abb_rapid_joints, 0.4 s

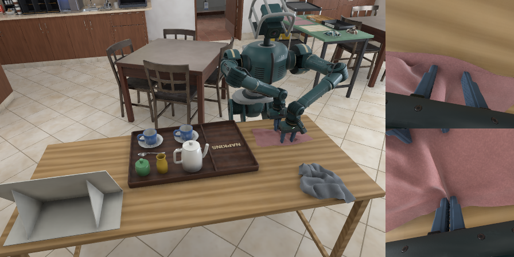R joints 101 11 -117 117 -99 64 -72, 334 -5 15, 13 1 -99, 0 -100 -1, 4. L joints 97 9 -116 82 -72 69 68, 448 5 15, -12 0 -99, 1 -100 0, 43. Torso joints 353. Base. Camera 1500 -610 863, -83 9 -56, 13 99 -4
T_ROB_R: MoveAbsJ [101.2,10.8,-117.3,117.3,-99.3,64.1,-72.4], vmax, fine, tool0;
T_ROB_R: g_MoveTo 3.8;
T_ROB_L: MoveAbsJ [97.3,8.6,-116.3,82.3,-71.8,68.6,67.8], vmax, fine, tool0;
T_ROB_L: g_MoveTo 43.4;
Set_torso [353.1];
Set_base [0.0,0.0,0.0];

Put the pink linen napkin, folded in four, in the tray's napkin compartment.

T_ROB_R: MoveAbsJ [101.1,10.8,-117.4,117.3,-99.4,64.0,-72.5], vmax, fine, tool0;
T_ROB_R: g_MoveTo 5.2;
T_ROB_L: MoveAbsJ [97.0,8.5,-115.8,81.0,-70.6,69.8,66.4], vmax, fine, tool0;
T_ROB_L: g_MoveTo 43.6;
Set_base [0.1,-0.2,0.0];
